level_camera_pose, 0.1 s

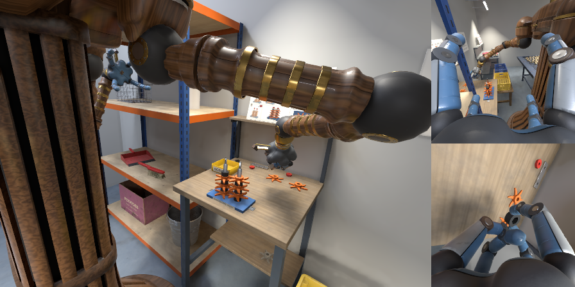R 307 364 871, 14 82 55, 82 -41 40, 0, tips 0 22 146, 33 0 180, 0 33 180, 27 1 108. L -407 -55 998, 73 -5 -69, -53 -67 -52, 195, tips 0 110 179, 110 0 179, 0 -110 179, -110 0 179. Base. Camera 495, 1 28 96, 100 -4 0
R577591468514582555582459540000t500500500i500500500m500500500r500500500 L398486500573495431447433448195t500500500i500500500m500500500r500500500 B500500500

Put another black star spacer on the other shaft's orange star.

R568586462503582557574460554000t500504495i495506498m505492497r499499505 L398486500573496431447433448195
